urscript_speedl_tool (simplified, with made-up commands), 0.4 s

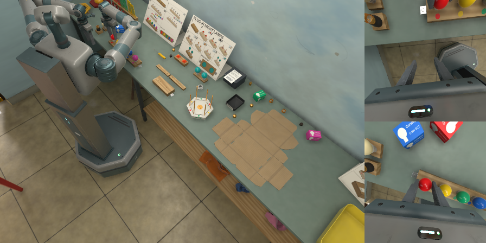R -548 1299 1592, 0 100 0, 81 0 -58, 43. L -710 1282 1521, 0 100 0, 70 0 -71, 59. Base. Camera 1364, 1 85 52, 100 -1 0

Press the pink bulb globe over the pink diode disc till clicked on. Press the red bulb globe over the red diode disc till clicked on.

right: speedl(in_tool([0.000, -0.001, 0.011, 0.00, 0.00, 0.00]), a=5)
right: rq_move(188)
left: speedl(in_tool([0.000, 0.000, 0.000, 0.00, 0.00, 0.00]), a=5)
left: rq_move(137)
set_base([0.000, 0.000, 0.000])
